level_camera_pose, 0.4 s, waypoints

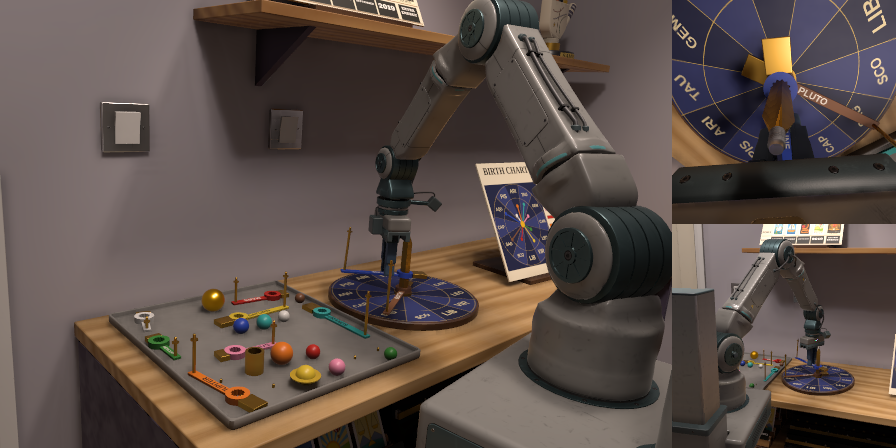R 131 350 1148, 0 100 0, 20 0 -98, 12. Base. Camera 423, 1 22 98, 100 -6 0
R533588537500600500520500402012 B500500500

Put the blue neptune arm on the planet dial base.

R533594537500600500520500402000
